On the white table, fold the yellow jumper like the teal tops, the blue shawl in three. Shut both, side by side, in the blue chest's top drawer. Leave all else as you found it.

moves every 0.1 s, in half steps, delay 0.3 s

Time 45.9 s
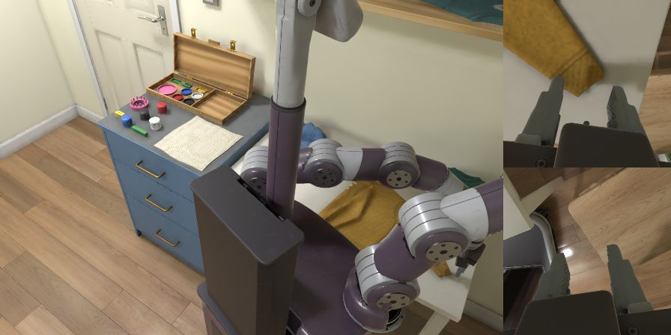C543 R670703349500600500570500429040e614604349 L646741401500600500575500434046e587647411

L490498499 B502498500
L493498499 B503498500
L492498501 B503498500
L492498501 B502498500
L492498501 B502498500
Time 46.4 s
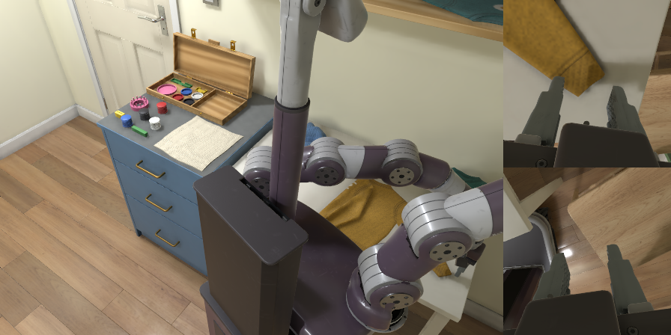C543 R672703349500600500570500429040e616604350 L646741401500600500575500434046e588645411

L490498499
L493498499 B502499500
L493498499 B502498500
L494498500
L494498500 B502499500
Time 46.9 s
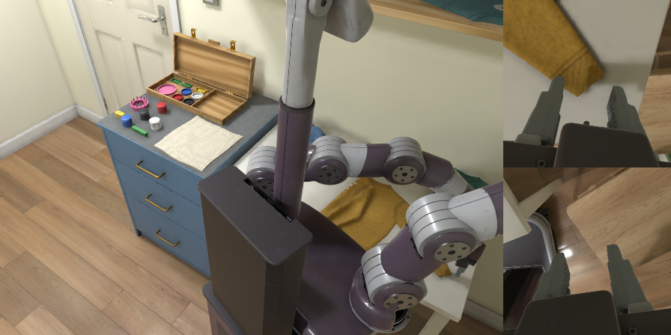C543 R673703349500600500570500429040e617604350 L646741401500600500575500434046e589644411

hold
L494498500 B501499500
L494498500
hold
B501499500
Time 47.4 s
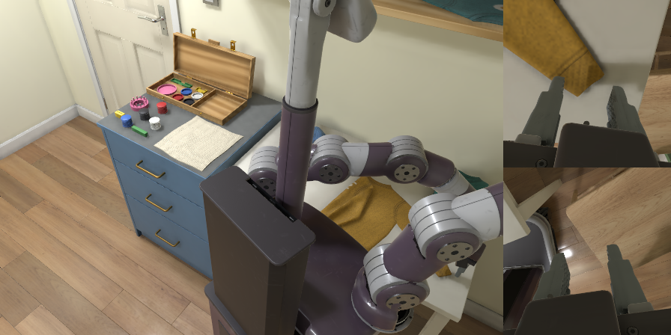C543 R675703349500600500570500429040e618604350 L646741401500600500575500434046e590643411

hold
hold
hold
hold
Re496512499 L502510501
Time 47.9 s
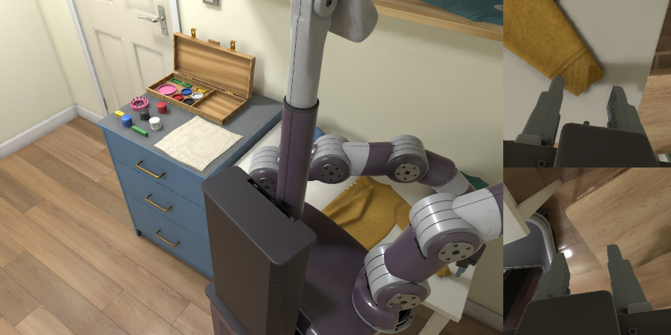C543 R675703349500600500570500429040e619604350 L646741401500600500575500434046e590643411

L509520502
L506522502
L502518501
L497522500
L497518500
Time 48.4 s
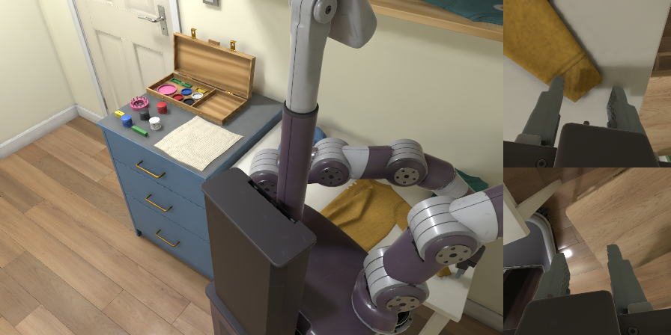C543 R675703349500600500570500429040e618605350 L648743401500600500575500434046e591647411

L497510500
hold
hold
L496500502500500500492
L495500503500500500485
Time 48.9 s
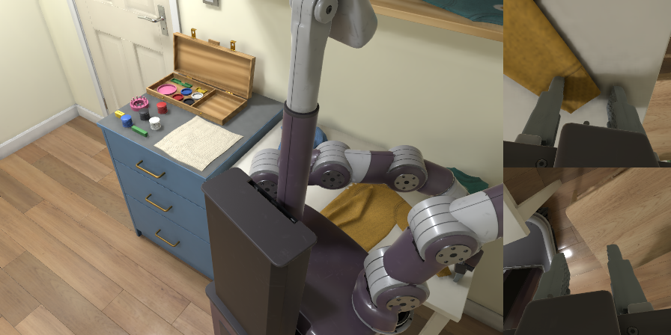C543 R675703349500600500570500429040e618605350 L648748401500600500575500434046e592650411

L495500503
L495502503498500499490
L492502504498500499490
L493502502500500500492
L495502503
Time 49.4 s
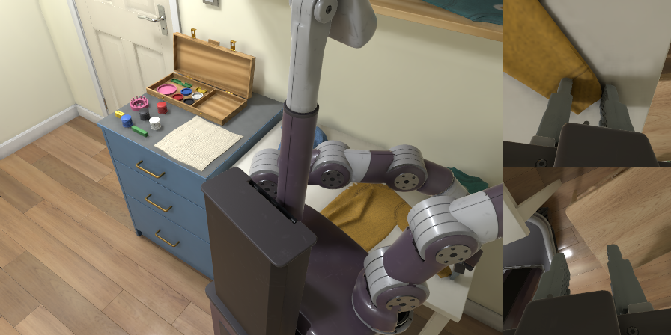C543 R675703349500600500570500429040e618605350 L647748402500600500575500434021e592650411

L495502503500498500495
L493502505
L493502505500500500495
L492502504
L492502504
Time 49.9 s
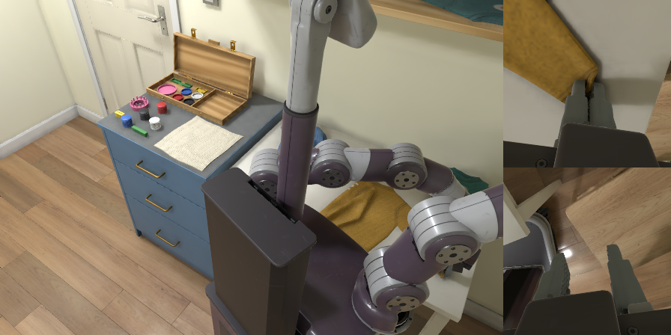C543 R675703349500600500570500429040e618605350 L646748402500600500575500434006e591649412

hold
hold
hold
L487486510
L477470518
L476458519
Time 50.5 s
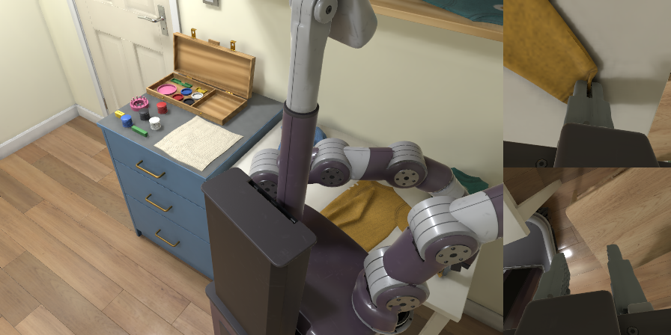C543 R675703349500600500570500429040e618605350 L646748403500600500575500434003e591648412

L475458518
L475458518
L477460518
L485474511
hold
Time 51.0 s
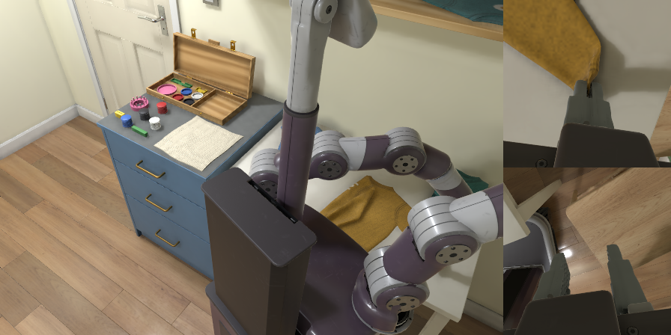C543 R675703349500600500570500429040e618605350 L640740407500600500575500434003e587636415

hold
hold
R484500510 L482476516497500497500
R470502520 L464454530497500495500
R464502522 L456444534497500495500
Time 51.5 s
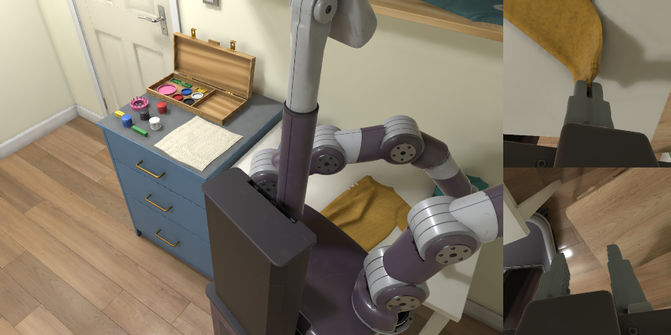C543 R675703349500600500570500429040e618605349 L638736409500600500575500434003e586633416

R465502520500498500500 L458446535497500497500
R468504520 L459446533497500497500
R469506521 L460446535495500496500
R466504521 L458446535495500496500
R465504523500498500500 L458450535497500497500
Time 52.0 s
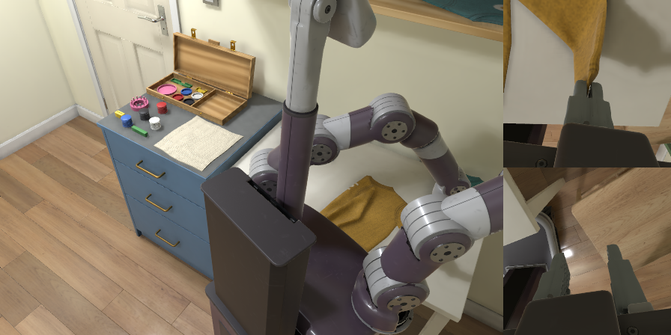C543 R668704354500600500571500430040e613603352 L630724417504600497575495434003e575617422

R460506529 L456466536495500496500
R452510535 L456484536494500495500
R449512538 L455492538494500492500
R449512538500498500500 L455494538494500492500
R448512540 L455492538494500492500
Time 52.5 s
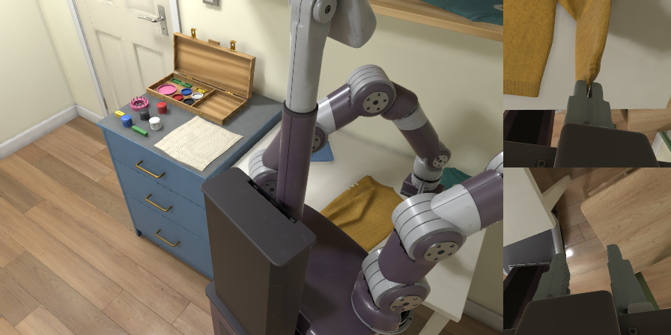C543 R658707361500600500572499430040e607601355 L619712427509599492575489434003e563606428

R448512540502498501500 L454492537495500493500
R449512538 L454494537495500493500
R448512537 L456496536494500492500
R448514540 L460506535494500492500
R447520542502498501500 L463516532494500492500
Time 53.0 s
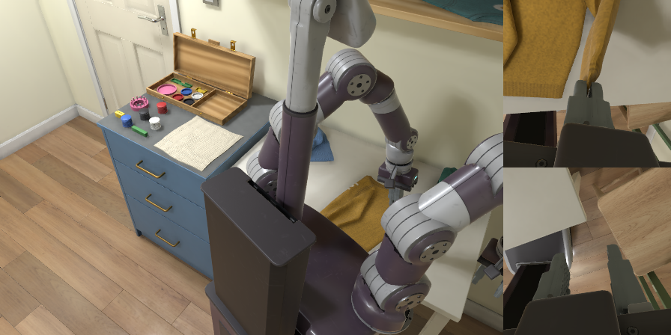C543 R645711372500600499573499431040e601600359 L607711438516598486573479435003e553601435

R446522543 L466522529494500492500
R446520543 L466524529494500492500
R446520543 L464524530492500491500
R446522543502498501500 L464522530492500491500
R446522543 L464522527494500492500
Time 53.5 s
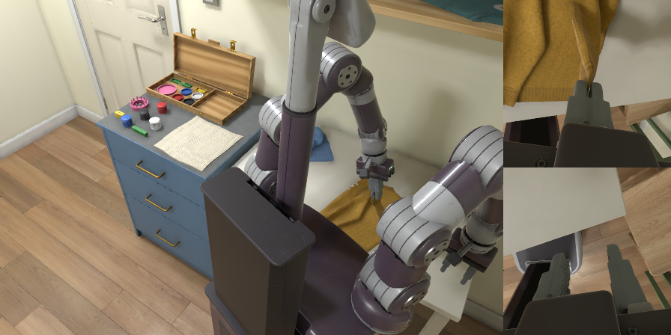C543 R631716384500600499573499432040e597601365 L597714447523595480571469437003e548602442

R446522543 L466524529494500492500
R439524548503498500500 L468526525494500492500
R431526554 L471528522495500493500
R427528556502498501500 L474530522495500493500
R427530556 L474530522495500493500
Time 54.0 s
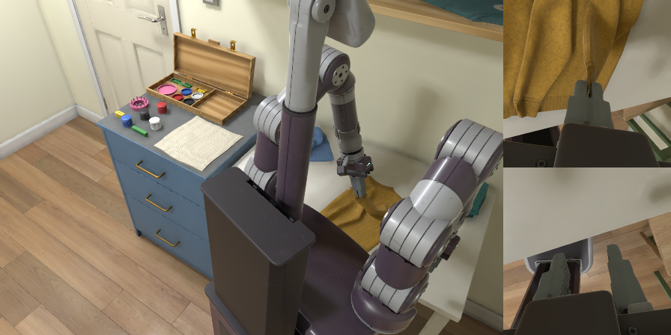C543 R616722396500600499574499433040e594604374 L588721455531591472568458440003e545608451

R428528555 L474530522495500493500
R432526550503498503500 L476528519497498495500
R456516534 L485516511498498496500
hold
L500498497
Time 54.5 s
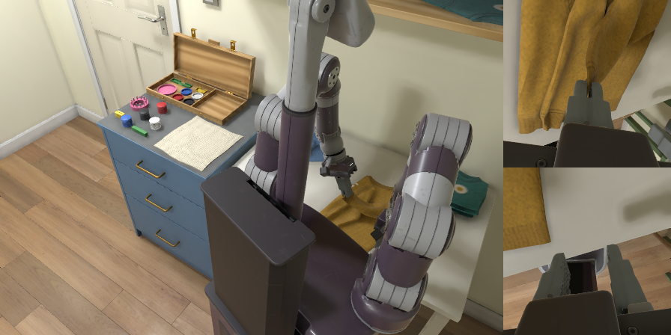C543 R597730412501600499575498434040e586610387 L581730462537587467565451442003e543616461

hold
hold
R498500499
R497510503
R495530512
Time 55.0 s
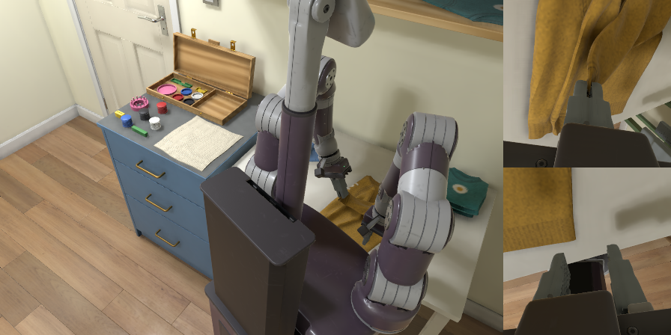C543 R594732415500600500575500434040e586610388 L580731463538587467565450443003e542617462

R493544520
R494546523
R494540516
R496532505
R498526499
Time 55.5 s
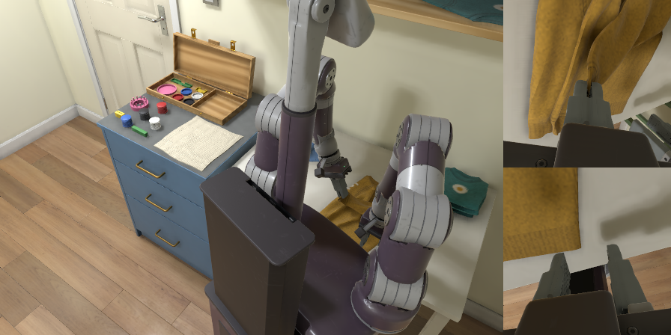C543 R593739418500600499575500434040e587617396 L580731463538587467565450443003e542617461

R500524500
R500518497
hold
hold
R497506500498500499492
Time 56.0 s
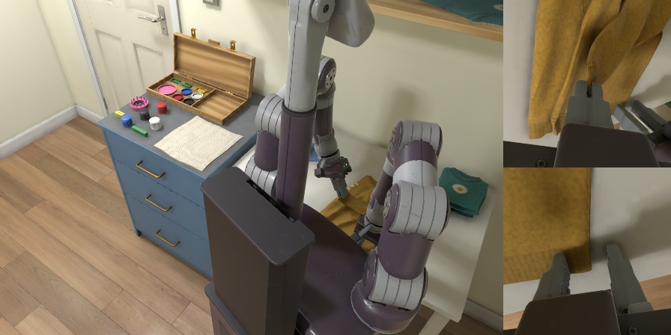C543 R592748420500600500575500434040e587623400 L580731463538587467565450443003e542617462

R496506502498500499484
R495506503 L498498499
R494506500500500500490
R494506500500500500490
R494506500498500499494
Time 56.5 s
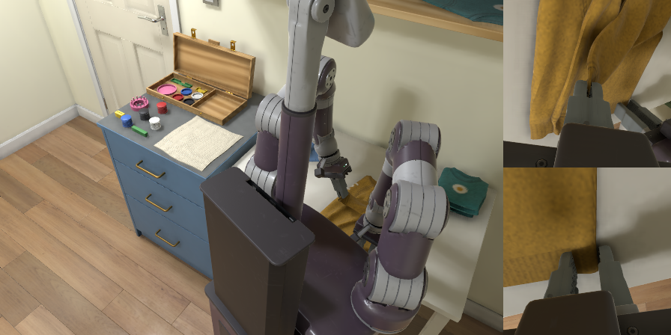C543 R591748420500600500575500434024e587623401 L580731463538587467565450443003e542617462

R493506502
R494506500500500500495
R494506500
R494506500
hold
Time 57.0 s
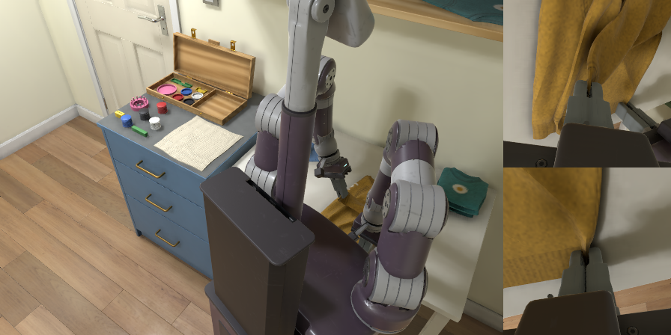C543 R590748422500600500575500434002e586624401 L580731463538587467565450443003e542617462

R497506500
hold
hold
hold
R493496502495500493500 L488500511
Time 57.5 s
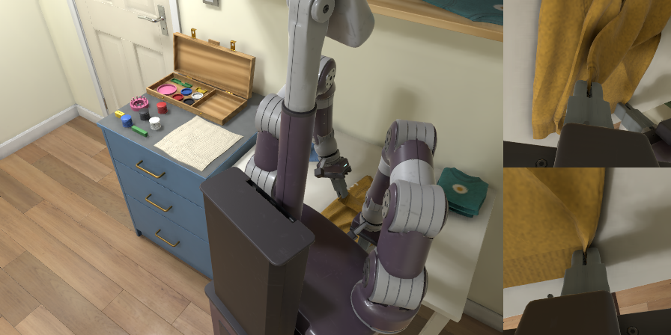C543 R589748422500600500575500434002e585624402 L580731463538587467565450443003e542617462

R491486505489500488500 L475500523
R488478508489500485500 L470500527
R489474509489500485500 L469500524
R487478510487500484500 L471504522
R483484514486500483500 L471508525
R479486516484500482500 L470510527
